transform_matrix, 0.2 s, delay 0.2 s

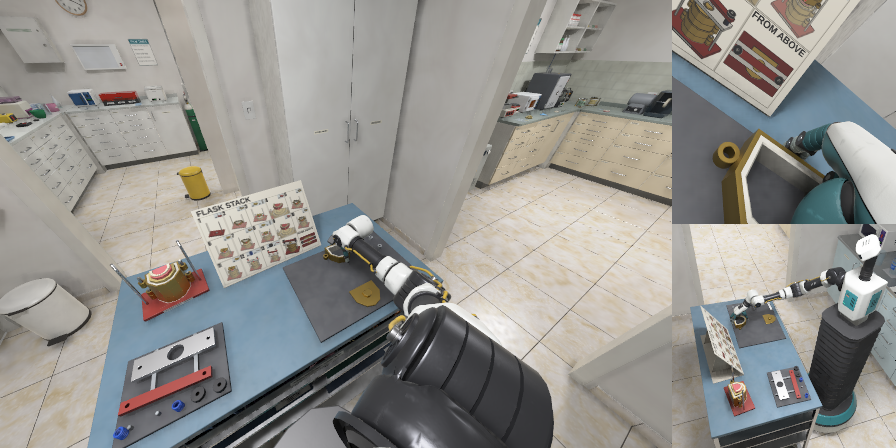R 459 -602 884, 0 0 -100, 94 -35 0, 96, tips 15 -10 124, 24 104 125, 6 104 125, -10 40 66, -22 39 60. Base. Head -51 38. Camera 46 -73 1558, 50 -61 -62, -77 -63 0
matrix: 0.353 0.935 0.000 0.459 0.935 -0.353 0.002 -0.602 0.001 -0.001 -1.000 0.884; gripper: 0.096; thumb: 0.015 -0.010 0.124; index: 0.024 0.104 0.125; middle: 0.006 0.104 0.125; ring: -0.010 0.040 0.066; little: -0.022 0.039 0.060
base: 0.000 0.000 0.000
head: -0.883 0.663

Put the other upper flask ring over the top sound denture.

matrix: 0.354 0.935 0.000 0.459 0.935 -0.354 0.002 -0.602 0.002 -0.001 -1.000 0.884; gripper: 0.092; thumb: 0.015 -0.008 0.124; middle: 0.006 0.095 0.125; little: -0.021 0.039 0.060
